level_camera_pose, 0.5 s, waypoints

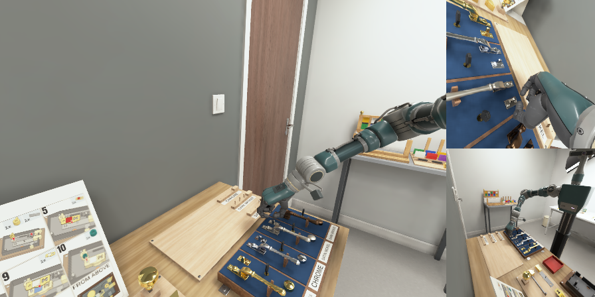R 174 453 611, -6 99 11, -100 -5 -5, 5, tips 17 33 106, 18 62 108, 6 44 74, -10 40 66, -21 39 59. Base. Camera 484, 0 30 95, 100 -1 0
R543613403494599511400495495005t500500500i500500500m500500500r500500500l500500500 B500500500

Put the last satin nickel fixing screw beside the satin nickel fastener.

R542602411498599510401496513006t500499500i500501500l500500499
